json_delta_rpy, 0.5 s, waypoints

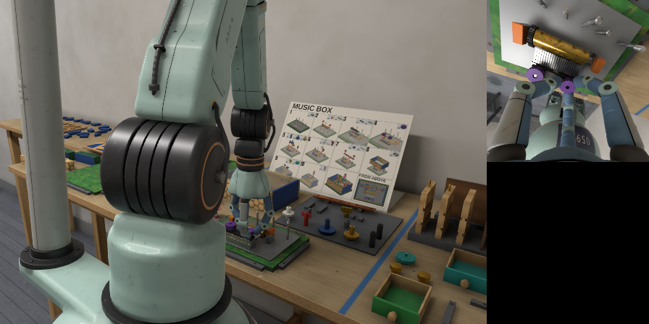R 326 129 60, -1 1 -100, -13 -99 -1, 19, tips 0 -18 146, 15 9 146, -13 9 146. Base. Camera -289 -337 466, 75 59 -30, 62 -78 1

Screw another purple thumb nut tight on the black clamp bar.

{"arm": {"position": {"x": 0.4, "y": 1.0, "z": 1.0}, "rotation": {"roll": -0.1, "pitch": 0.1, "yaw": -42.4}, "grip": 0.03, "thumb": {"thumb_x": 0.0, "thumb_y": 16.4, "thumb_z": -8.3}, "index": {"index_x": -18.0, "index_y": -11.9, "index_z": -11.2}, "middle": {"middle_x": 19.1, "middle_y": -12.3, "middle_z": -12.2}}, "base": {"forward": 0.1, "left": 0.1, "turn_left": 0.0}}
